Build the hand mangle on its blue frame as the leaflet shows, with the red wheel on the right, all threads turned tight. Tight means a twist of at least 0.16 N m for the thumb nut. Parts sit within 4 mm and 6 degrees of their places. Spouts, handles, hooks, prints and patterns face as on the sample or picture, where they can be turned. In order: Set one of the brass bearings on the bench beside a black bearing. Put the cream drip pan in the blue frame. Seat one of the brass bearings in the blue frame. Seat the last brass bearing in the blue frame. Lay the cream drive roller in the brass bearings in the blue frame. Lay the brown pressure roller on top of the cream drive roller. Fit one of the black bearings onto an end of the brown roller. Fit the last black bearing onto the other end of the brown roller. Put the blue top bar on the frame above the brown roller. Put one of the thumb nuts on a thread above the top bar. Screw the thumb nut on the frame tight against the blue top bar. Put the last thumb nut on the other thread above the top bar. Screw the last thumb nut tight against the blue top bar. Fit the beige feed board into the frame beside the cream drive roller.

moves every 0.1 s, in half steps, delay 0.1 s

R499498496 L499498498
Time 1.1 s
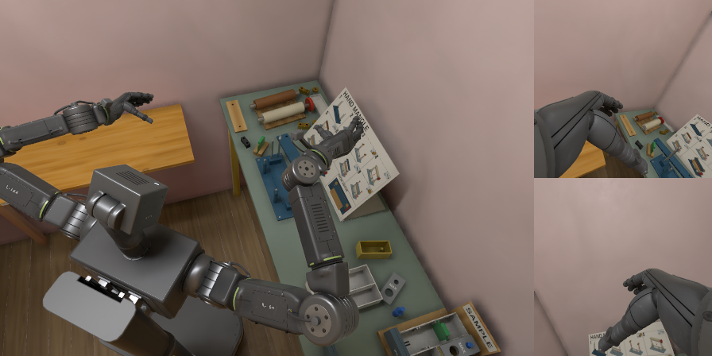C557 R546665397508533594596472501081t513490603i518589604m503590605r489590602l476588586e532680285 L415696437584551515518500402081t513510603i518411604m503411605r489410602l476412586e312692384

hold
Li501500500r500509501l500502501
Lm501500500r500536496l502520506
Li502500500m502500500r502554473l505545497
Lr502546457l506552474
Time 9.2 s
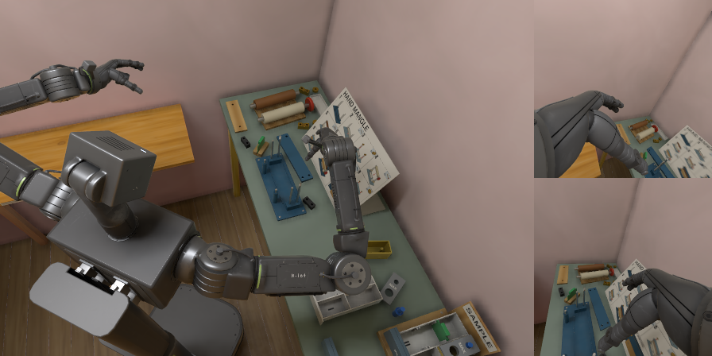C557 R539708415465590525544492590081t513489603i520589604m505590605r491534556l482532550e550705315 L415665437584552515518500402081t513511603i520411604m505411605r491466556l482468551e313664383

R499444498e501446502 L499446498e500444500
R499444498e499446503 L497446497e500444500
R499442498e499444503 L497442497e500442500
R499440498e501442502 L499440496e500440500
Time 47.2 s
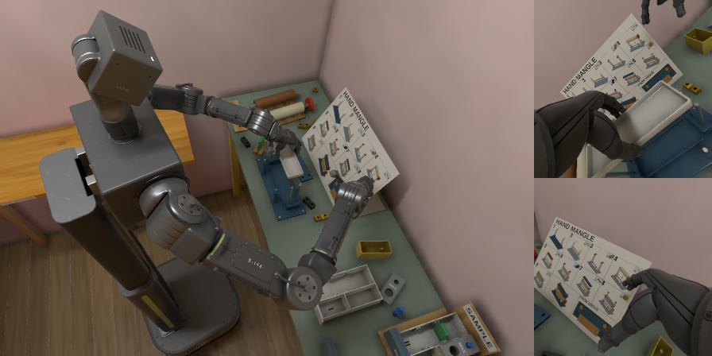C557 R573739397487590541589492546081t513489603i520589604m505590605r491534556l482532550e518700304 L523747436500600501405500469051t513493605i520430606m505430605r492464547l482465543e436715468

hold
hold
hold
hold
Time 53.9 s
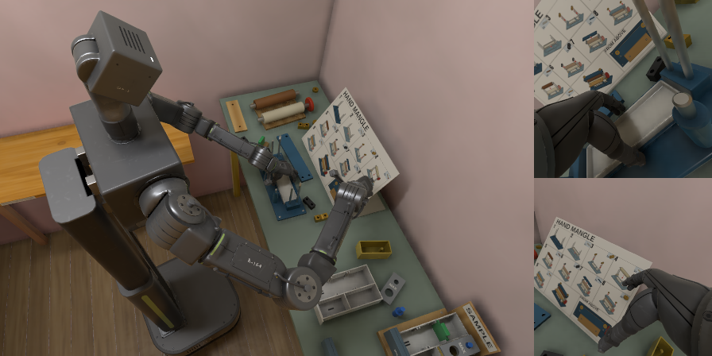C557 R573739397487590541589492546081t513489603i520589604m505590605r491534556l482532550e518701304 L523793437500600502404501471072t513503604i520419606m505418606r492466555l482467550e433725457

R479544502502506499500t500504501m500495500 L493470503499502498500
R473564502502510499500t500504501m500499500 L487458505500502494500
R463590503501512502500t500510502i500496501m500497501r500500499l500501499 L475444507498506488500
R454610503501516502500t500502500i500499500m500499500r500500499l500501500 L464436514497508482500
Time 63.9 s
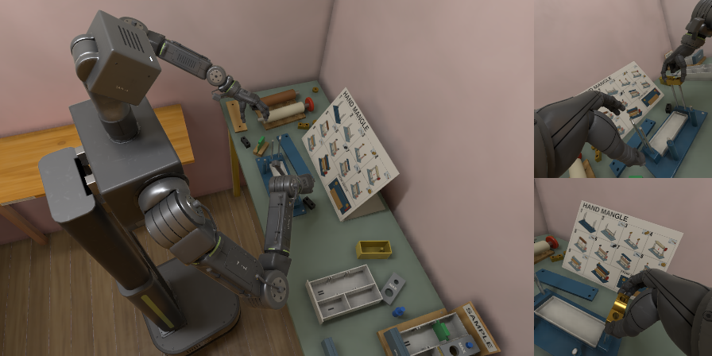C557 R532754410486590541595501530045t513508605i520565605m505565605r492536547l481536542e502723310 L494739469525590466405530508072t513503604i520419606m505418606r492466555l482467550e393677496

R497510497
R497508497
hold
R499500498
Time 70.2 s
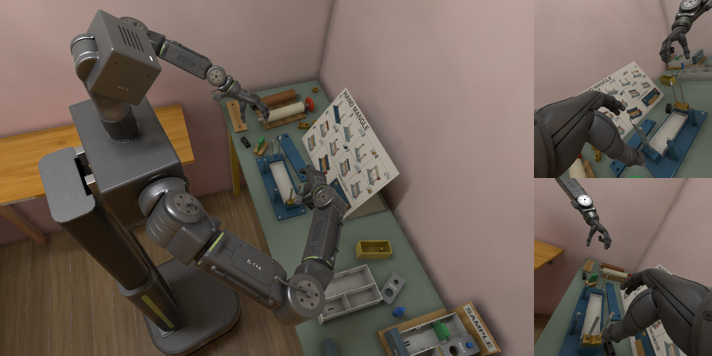C557 R533738399470590531510471595067t513500605i520579606m505579606r492534555l482533550e518693296 L494739469525590466405530508072t513503604i520419606m505418606r492466555l482467550e393676496

hold
B501500499
B506501493
B515504482
B525506468
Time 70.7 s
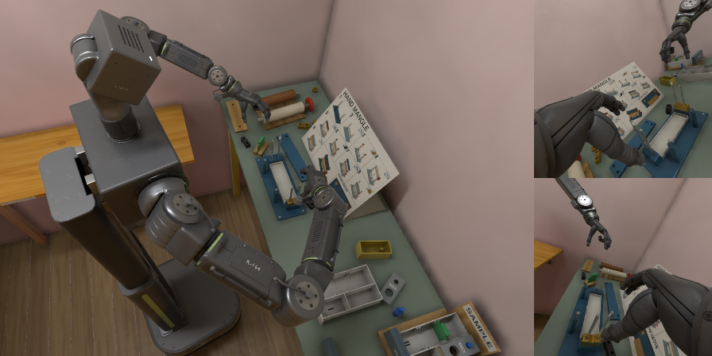C557 R533738399471590531511471595067t513500605i520579606m505579606r492534555l482533550e518693296 L495738468525590466405530509072t513503604i520419606m505418606r492466555l482467550e395676497

R506502504500500500500 B535507456
B542509448
B547510442
B550510439
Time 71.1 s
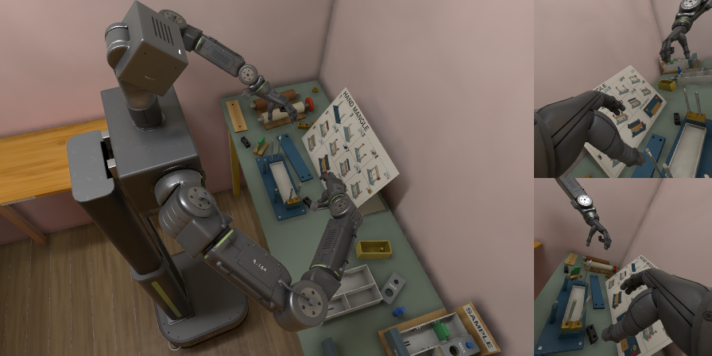C557 R550738392476590535525471592067t513500605i520579606m505579606r492534555l482533550e520693293 L523739467520590462407530523072t513503604i520419606m505418606r492466555l482467550e423677507

B550509439
B547509442
B541508448
B534507457
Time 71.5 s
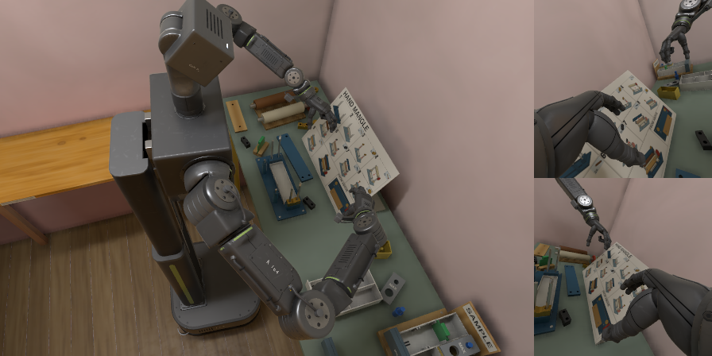C557 R568738382482590539540471587067t513500605i520579606m505579606r492534555l482533550e522692288 L553739460513590459412530538072t513503604i520419606m505418606r492466555l482467550e466676517

L492496497500500500500 B525505468
B515504481
hold
hold
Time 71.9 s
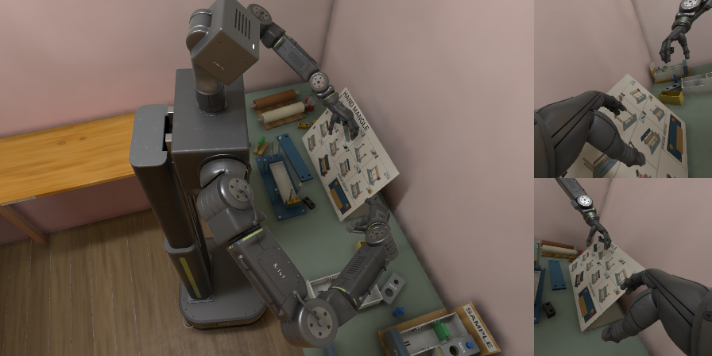C557 R579738373486590541549471582067t513500605i520579606m505579606r492534555l482533550e522692284 L572739453508590458417529547072t513503604i520419606m505418606r492466555l482467550e490676518

hold
hold
hold
hold
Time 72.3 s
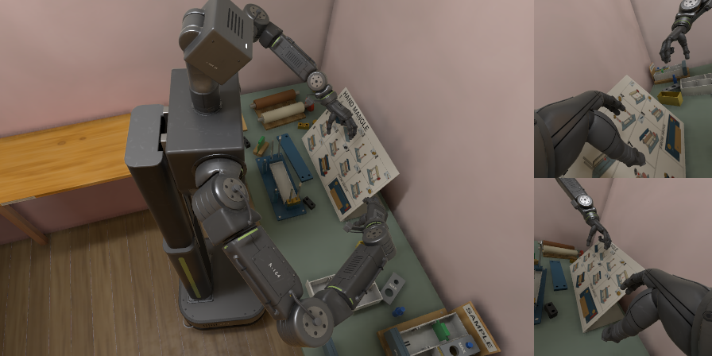C557 R577738373486590541548470582067t513500605i520579606m505579606r492534555l482533550e522692285 L570738453509590458417530546072t513503604i520419606m505418606r492466555l482467550e490676518

hold
hold
hold
hold
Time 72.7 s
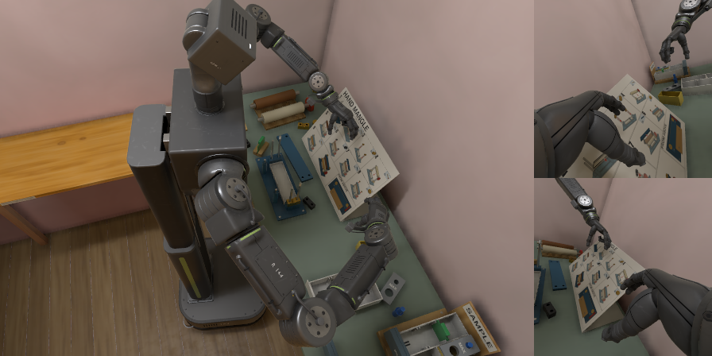C557 R578738373486590541548470582067t513500605i520579606m505579606r492534555l482533550e522692285 L571739453509590458417529546072t513503604i520419606m505418606r492466555l482467550e490676518

R497500499
hold
hold
L492502507500498500500t499499500
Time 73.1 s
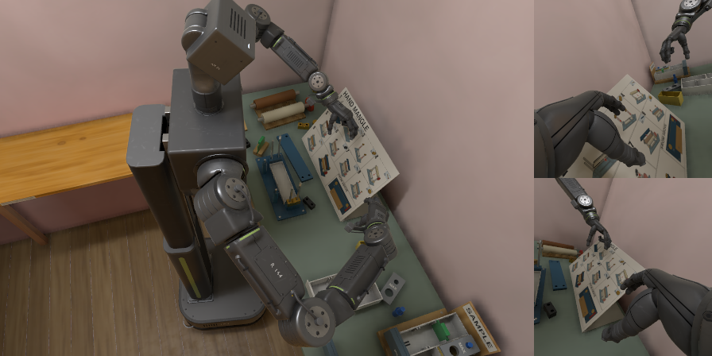C557 R578738373486590541548470582067t513500605i520579606m505579606r492534555l482533550e522693285 L571739453509590458416529546072t513503604i520419606m505418606r492466555l482467550e490676518

L485508516500496500500t499495500i500504500m500504500
L474516533499492503500
L465526550499488503500t500495500m500504500
L452536572497484503500t500498500i500499500m500500499
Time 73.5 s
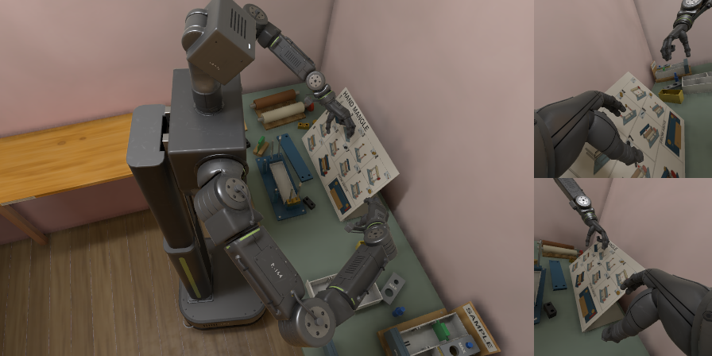C557 R578738373486590541548470582067t513500605i520579606m505579606r492534555l482533550e522692285 L568740456509590458415529544064t512499605i520422606m505422606r492466555l482467550e488677519

L442546589498482505500t501491500i500504500m500504499r500500499l500500499
L432552603497478508500t500499500i500499500m500501500r499500500l501500500
L430554608497478508500t500491500i500504500m500505500r500500499l500500499
L438548596498480507500t500504500i500500499m500500501r500500501l500500501
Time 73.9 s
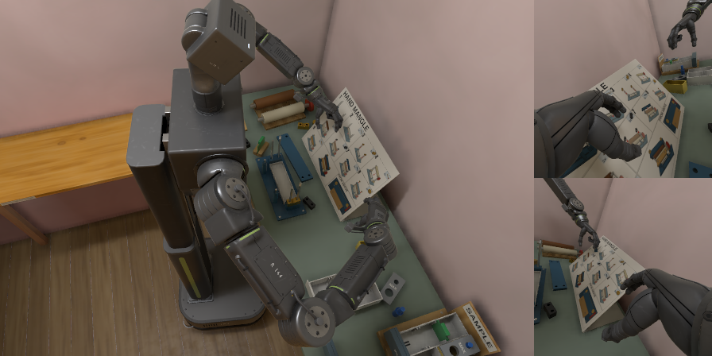C557 R578738373486590541548470582067t513500605i520579606m505579606r492534555l482533550e522693285 L561746468510590457411527536057t513493605i520424606m505424605r492466555l482467549e477678521

L447540580500484506500i500501500
L455536566500486506500m500499500
L457534561498488507500
L453536567499488509500
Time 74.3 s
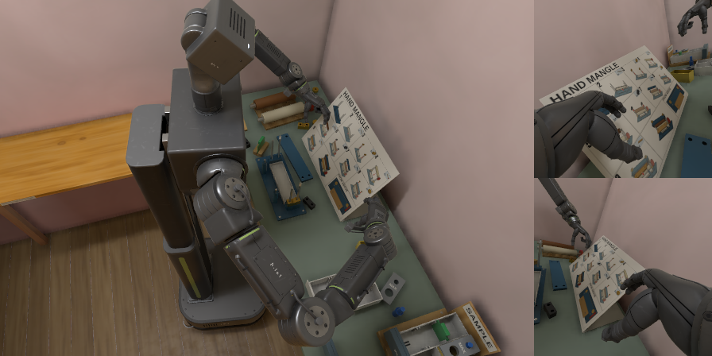C557 R578738373486590541548470582067t513500605i520579606m505579606r492534555l482533550e522693285 L552754483511590458406524526060t513497605i520424606m505425606r492466556l482467550e469676522

L446540578500486511500
L445546587499484515500e464522495
L451554591498484518500e467536491
L463564593499484520500e475554486
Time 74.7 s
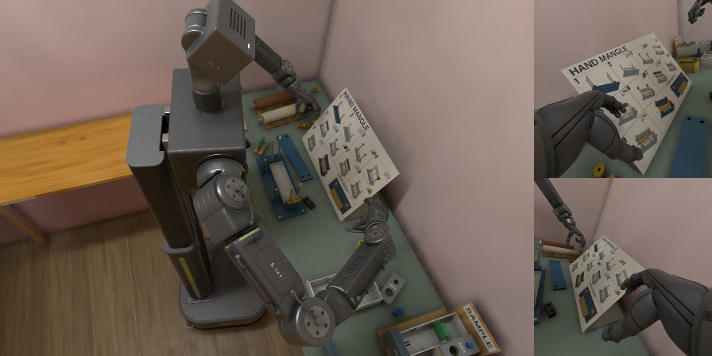C557 R578738373486590541548470582067t513500605i520579606m505579606r492534555l482533550e522693285 L545761495509590457403518519060t513497605i520424606m505425605r492466556l482467550e464678522

L482574588500484522500e492574479
L502582574500484522500
L521586556499486520500
L531584537500490517500
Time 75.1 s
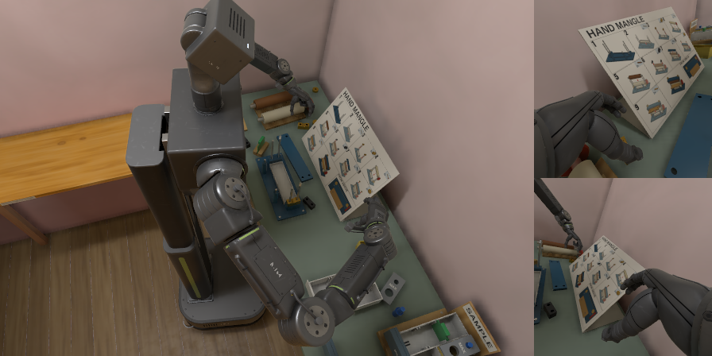C557 R578738373486590541548470582067t513500605i520579606m505579606r492534555l482533550e522693285 L542771508503590457401509511060t513497605i520424606m505425605r492466556l482467550e461689519

L534574521501494513500
L525560510501496508500
L516542502
L506526500
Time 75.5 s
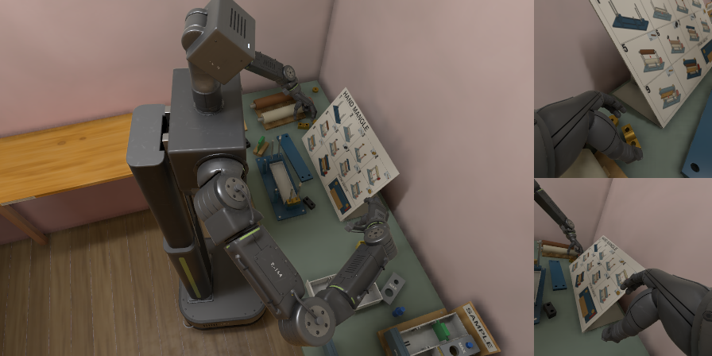C557 R578738373486590541548471582067t513500605i520579606m505579606r492534555l482533550e522693285 L547784514498590456400501506060t513497605i520424606m505425605r492466556l482467550e469702513

L501514497
hold
L499502498500500500500
hold
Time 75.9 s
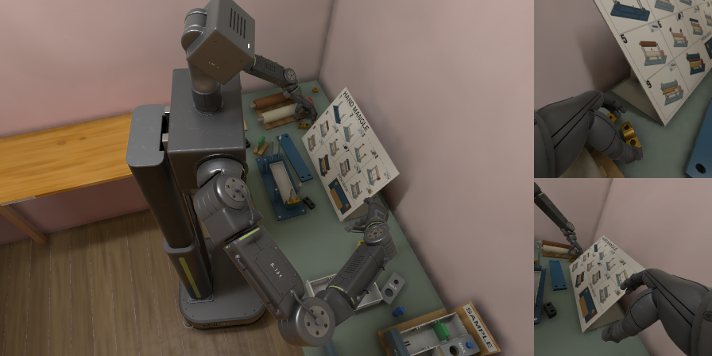C557 R578738373486590541548470582067t513500605i520579606m505579606r492534555l482533550e522693285 L547787513498590456400500506060t513497605i520424606m505425605r492466556l482467550e471705511

hold
L497498499
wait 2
L497504499
L497510499
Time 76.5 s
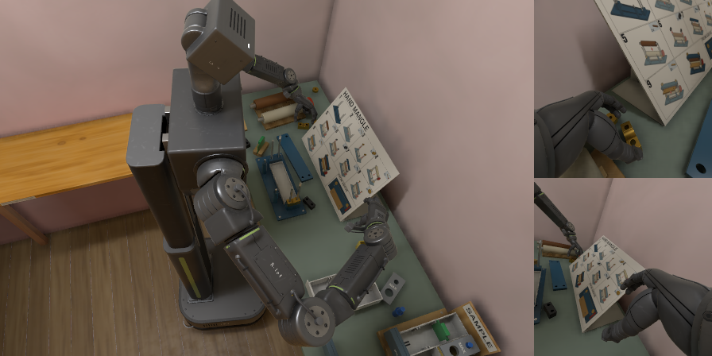C557 R578738373486590541548470582067t513500605i520579606m505579606r492534555l482533550e522693285 L547787513497590456400500506060t513497605i520424606m505425605r492466556l482467550e471705511

L499522498
L499530498
L499530498
L499524498
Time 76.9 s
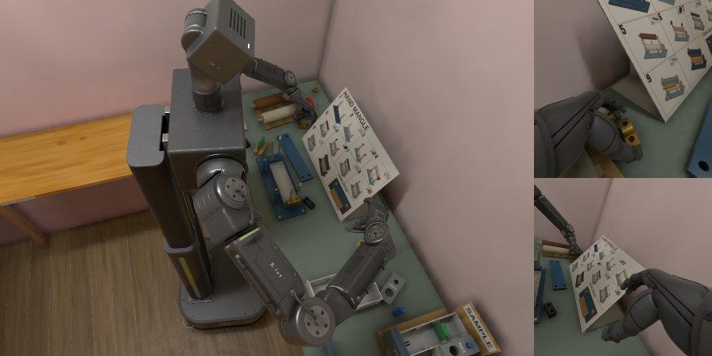C557 R578738373486590541548471582067t513500605i520579606m505579606r492534555l482533550e522693285 L547790513497590456400500506060t513497605i520424606m505425605r492466556l482467550e473708509

hold
L497508497
L497502499
hold
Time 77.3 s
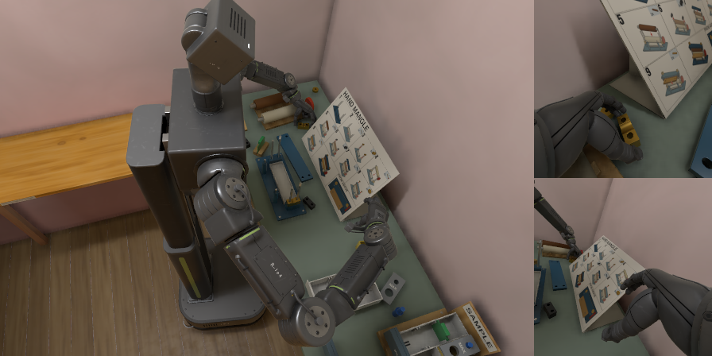C557 R578738373486590541548470582067t513500605i520579606m505579606r492534555l482533550e522693285 L547794513497590456400500506060t513497605i520424606m505425605r492466556l482467550e474710507

hold
L497498499500502500500
hold
Lt500496500i500503500m500505500
hold
Lt500496500i500503500m500505500
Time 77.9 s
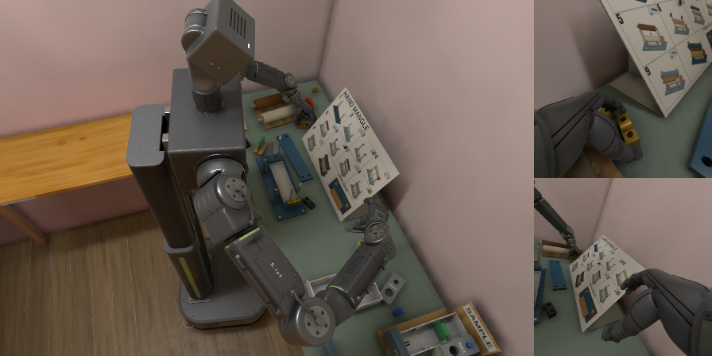C557 R578738373486590541548470582067t513500605i520579606m505579606r492534555l482533550e522693285 L547794513497590456400500507057t513496605i520426606m505427605r492466556l482467550e475711507

Lt500496500i500503500m500505500
Lt500496500i500503500m500505500
Lt500496500i500503500m500499500
Lt500501500i500504500m500498500
Li500504500
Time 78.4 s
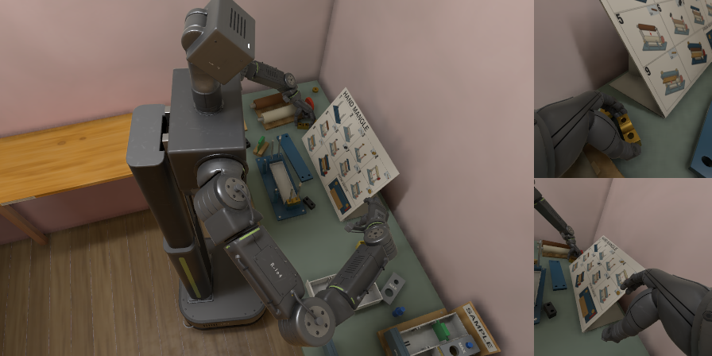C557 R578738373486590541548470582067t513500605i520579606m505579606r492534555l482533550e522693285 L547794513497590456400500507049t513492605i520430606m505431606r492466556l482467550e475711507

Lt499500500i500499500m500501500
Lt500490499i500503499m500505499r500500499l500500499
Lt501480498i499507499m500510498r500500497l501500498
Lt502474495i499512498m500512497
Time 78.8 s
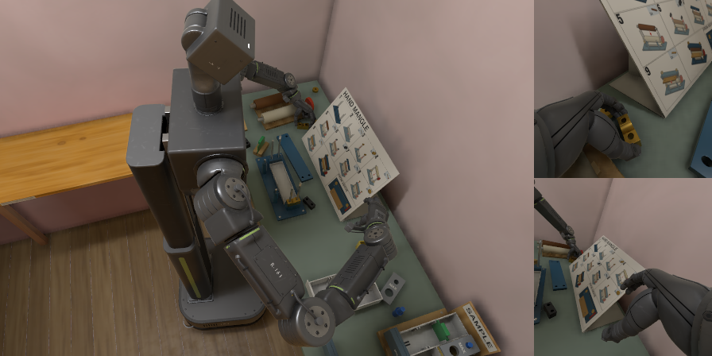C557 R578738373486590541548470582067t513500605i520579606m505579606r492534555l482533550e522693285 L547794513497590456400500507048t513492605i520431606m505431605r492466556l482467550e475711507

Lt502477496l501499498
Lt502476495i499514498m499514497r500500498l501500498
Lr500500498
Lr500500498l500500498
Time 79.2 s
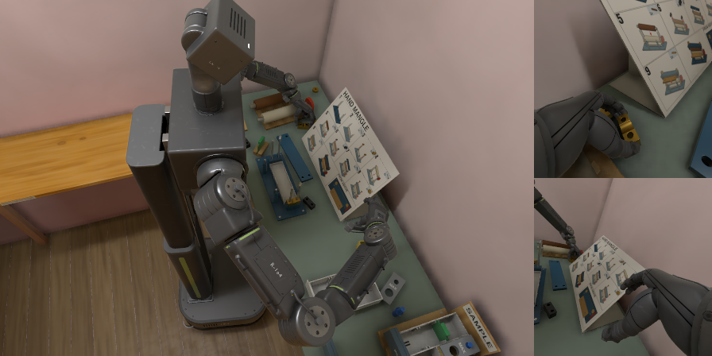C557 R578738373486590541548471582067t513500605i520579606m505579606r492534555l482533550e522693285 L547794513497590456400500507045t513489605i520432605m505432605r492466552l483467547e475711507

Lm500513497r500500498l500500498
hold
Lt501475494m500512497r500500498l500500498
L499494498
L499490498
L499480498t501475495r500499498l500499499
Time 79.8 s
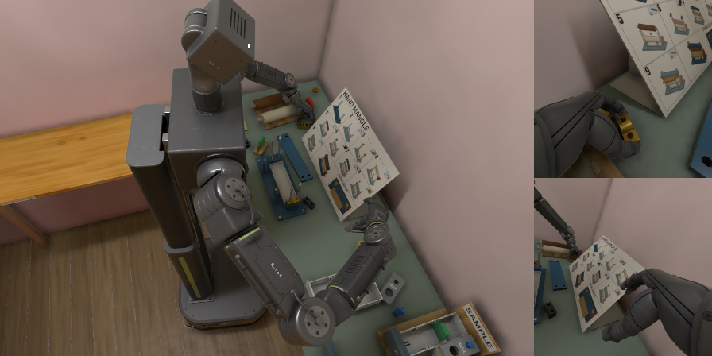C557 R578738373486590541548470582067t513500605i520579606m505579606r492534555l482533550e522693285 L547794513497590456400500507045t513489604i520432605m505432605r492466549l482467544e475711507

L496468495
L495452491500498500500
L492434484
L488416475500498500500e462420547
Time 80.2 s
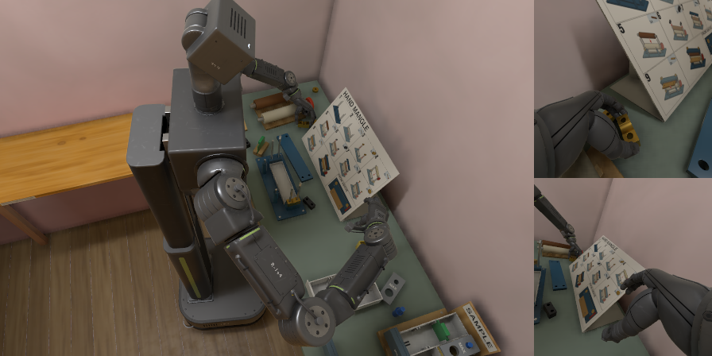C557 R578738373486590541548471582067t513500605i520579606m505579606r492534555l482533550e522693285 L547790513497590456400500507045t512489604i520432605m505432605r492466548l482466544e472707510

L486402463500498500500e461400549
L481398450500496500500e467388547
L476400436e477380541
L472410425497496499500
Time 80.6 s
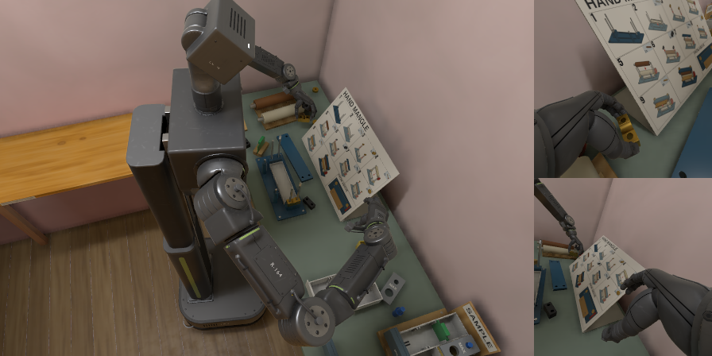C557 R578738373486590541548471582067t513500605i520579606m505579606r492534555l482533550e522693285 L546776509498590457400500505045t512490604i520432605m505432605r492466548l482466543e465693517

L471424417497496499500
L469442418498496501500
L471460423t503475495i499512499r500499499l500499499
L476474436498498501500
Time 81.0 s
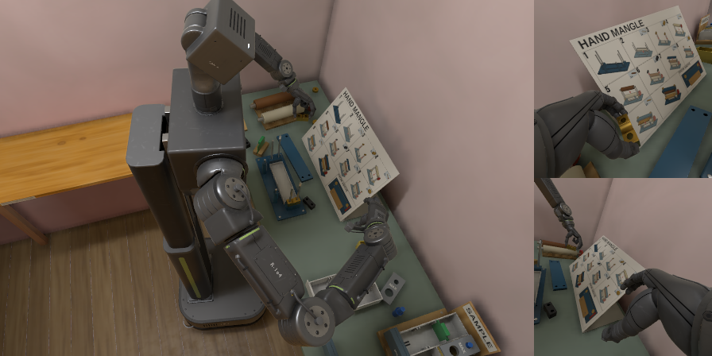C557 R578738373486590541548470582067t513500605i520579606m505579606r492534555l482533550e522693285 L542764498499590457400500503045t511490604i520432605m505432605r492466548l482466543e464675522

L480486452498498501500
L486492469
L489496483
hold
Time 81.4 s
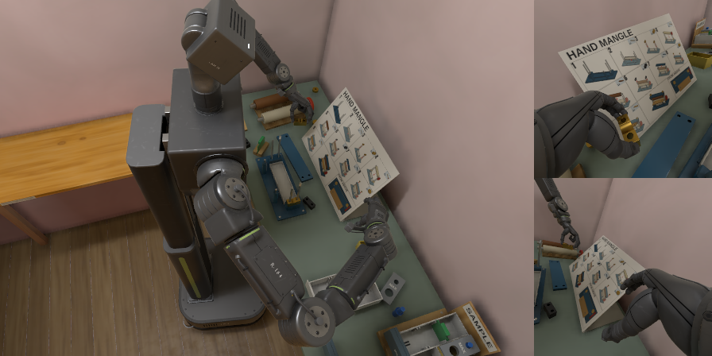C557 R578738373486590541548470582067t513500605i520579606m505579606r492534555l482533550e522693285 L539760488499590456400500501045t512490604i520432606m505432605r492465547l482465543e465669523

hold
hold
L497498499 B499500500
B491501500
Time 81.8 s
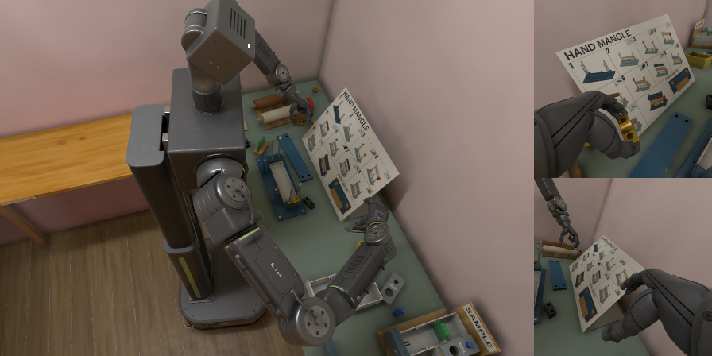C557 R578738373486590541548471582067t513500605i520579606m505579606r492534555l482533550e522693285 L538760487499590456400500501045t512490604i520432606m505432605r492465547l482465543e465669523

B477503499
B463505499
B452507499
B446507499
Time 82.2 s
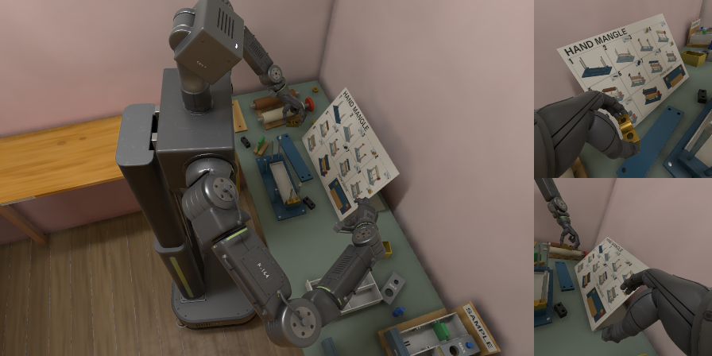C557 R570739373486590541549471582067t513500605i520579606m505579606r492534555l482533550e512692284 L531761487499590456400499501045t512490604i520432606m505432605r492465547l482465543e457669523

B447507499
B454506499
B465505499
B480502499
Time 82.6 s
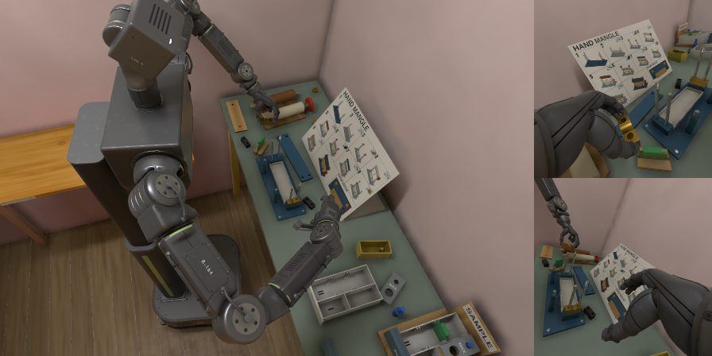C557 R544737374487590541549470582067t513500605i520579606m505579606r492534555l482533550e489693286 L505760488500590456400500502045t512490604i520432606m505432605r492465547l482465543e434669524

hold
hold
hold
hold
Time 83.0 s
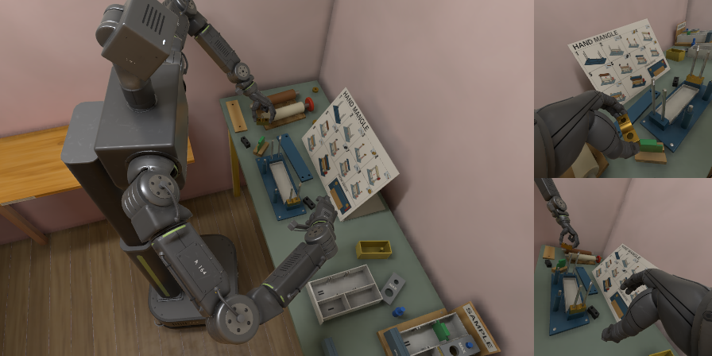C557 R540738374486590541549470582067t513500605i520579606m505579606r492534555l482533550e484693286 L501760488499590456400500502045t512490604i520432606m505432605r492465547l482465543e429669524

hold
hold
hold
hold
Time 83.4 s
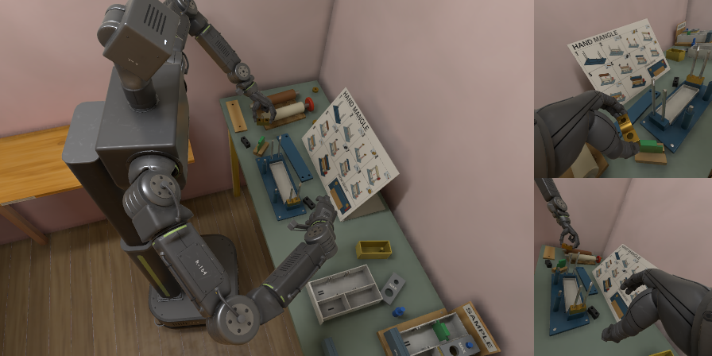C557 R540738374487590541549470582067t513500605i520579606m505579606r492534555l482533550e484692286 L502760488499590456400500502045t512490604i520432606m505432605r492465547l482465543e429669524

hold
hold
hold
hold
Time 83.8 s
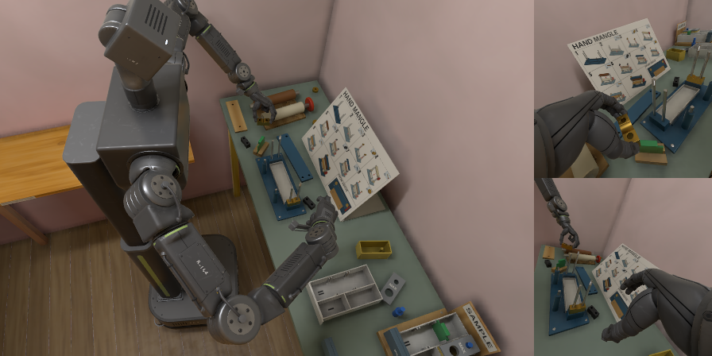C557 R541738374486590541549471582067t513500605i520579606m505579606r492534555l482533550e484693286 L502761488499590456400500502045t512490604i520432606m505432605r492465547l482465543e429669524

hold
L500492494500496500500
L503486486500494500500
L510478475502490499500e539462502
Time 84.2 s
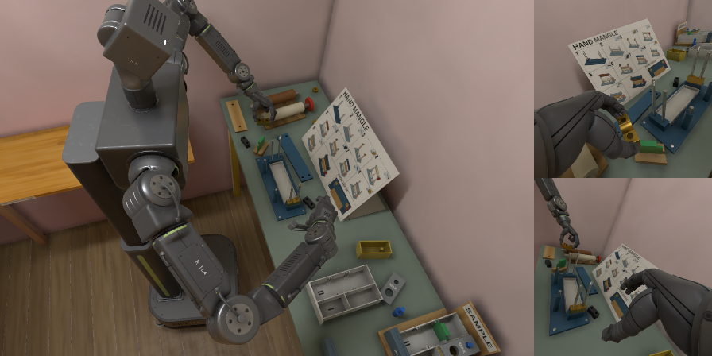C557 R540738374486590541549470582067t513500605i520579606m505579606r492534555l482533550e484693286 L502760488500590456400500501045t512490604i520432606m505432605r492465547l482465543e429669524

L516474464500486500500e574438498
L522468447499486498500e609420488
L531456424497480497500e641410470
L539450410497474499500
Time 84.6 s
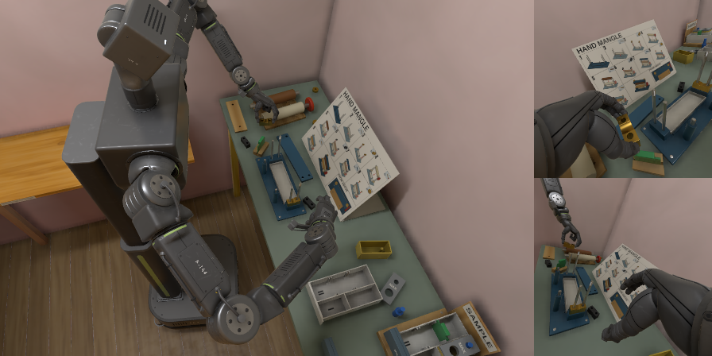C557 R540738374486590541549471582067t513500605i520579606m505579606r492534555l482533550e484693286 L505756483503590457400500493045t512490604i520432606m505432605r492465547l482465543e438660523

L538452409498470501500
L534458416500470500500t504475495r499499500
L525470431500474500500
L517480449500482500500
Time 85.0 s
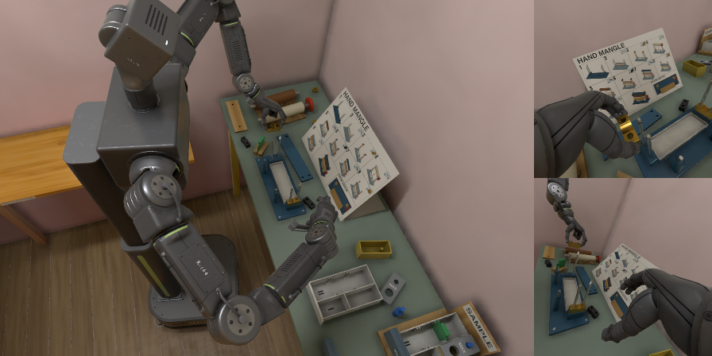C557 R541738374486590541549471582067t513500605i520579606m505579606r492534555l482533550e484693286 L512749468510590457403500478045t513490604i520432606m505433605r492464547l482465543e461647515

L509490469500488500500
L504498483
Lt501475495i499513498
hold
